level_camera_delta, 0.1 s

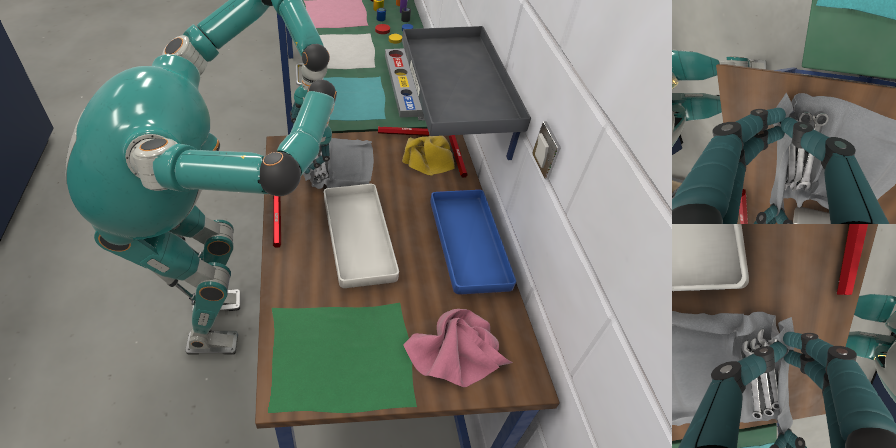R -83 982 1119, -17 98 -3, -97 -18 -15, 0, tips 0 -6 143, 12 7 145, -12 7 145. L -103 983 1298, -18 98 -2, 98 18 12, 0, tips 0 6 144, 12 -7 145, -12 -6 145. Base. Camera 1045, -1 74 68, 100 1 0

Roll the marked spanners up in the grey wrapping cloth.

R500500500500500500501t500501500i500498500m500498500 L500500500500500500500t500498499i500500500m500503499
